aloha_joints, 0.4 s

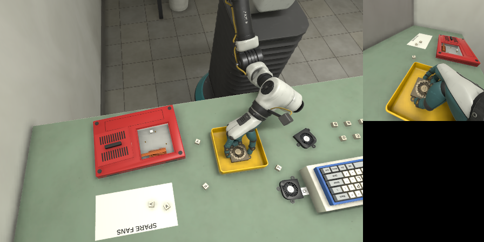R joints 40 -9 89 -46 -90 90, 619 -277 19, 50 0 -87, 0 -100 0, 38, tips 15 12 124, 15 83 125, 6 45 63, -10 43 56, -22 42 50. Torso joints 209. Base. Camera 829 -487 708, -46 5 -89, 16 99 -2
[0.706, -0.162, 1.547, -0.811, -1.566, 1.578, 0.39, 0.015, 0.012, 0.124, 0.015, 0.083, 0.125, 0.006, 0.045, 0.063, -0.010, 0.043, 0.056, -0.022, 0.042, 0.050, 0.209, 0.000, 0.000, 0.000]

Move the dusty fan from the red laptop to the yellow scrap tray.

[0.706, -0.164, 1.546, -0.813, -1.565, 1.578, 0.58, 0.015, -0.004, 0.124, 0.015, 0.092, 0.125, 0.006, 0.042, 0.072, -0.010, 0.041, 0.063, -0.021, 0.040, 0.055, 0.209, 0.000, 0.000, 0.000]
